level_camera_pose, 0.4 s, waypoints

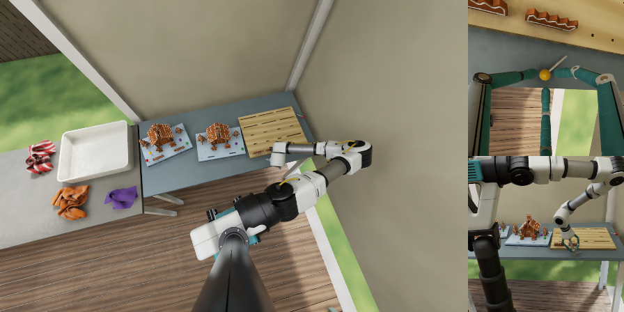R 295 1167 415, 19 93 32, 98 -15 -14, 30, tips 0 -21 199, 19 11 199, -19 10 199. Base. Camera 1186, 0 93 36, 100 0 0
R574792354519593532598485486030t500500500i500500500m500500500 B500500500

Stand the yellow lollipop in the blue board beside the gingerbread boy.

R575797355520593531598484485030
